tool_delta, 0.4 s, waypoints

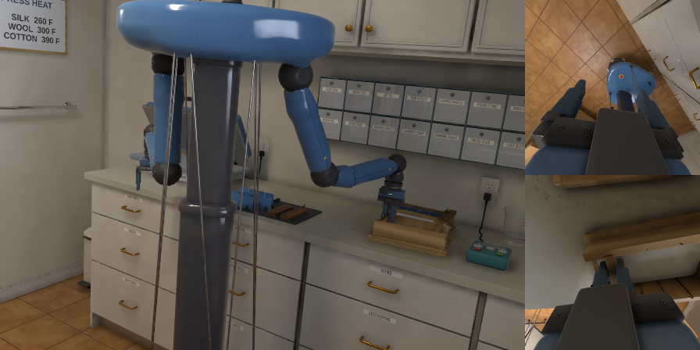R 537 521 1808, 0 100 0, 90 0 -44, 18. L -410 499 1912, 0 100 0, 99 0 11, 94. Base. Camera 591, 2 21 98, 100 -9 0

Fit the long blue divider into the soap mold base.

R500498478 L500500500 B500500500
